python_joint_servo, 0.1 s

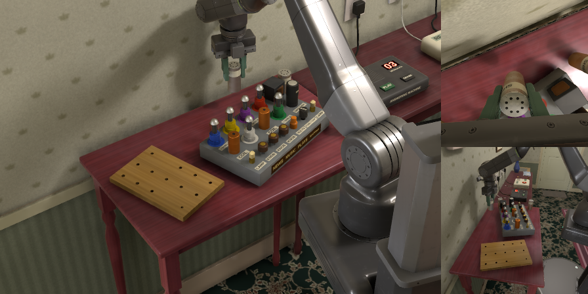R joints -18 54 66 0 59 18, 658 126 916, 0 0 -100, 0 -100 0, 35. Torso joints 494. Camera -954 607 2025, 75 -20 -63, -28 -96 -3
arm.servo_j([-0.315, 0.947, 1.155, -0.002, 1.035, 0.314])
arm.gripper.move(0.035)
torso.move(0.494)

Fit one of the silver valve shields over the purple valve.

arm.servo_j([-0.338, 0.833, 1.257, -0.001, 1.052, 0.336])
arm.gripper.move(0.026)
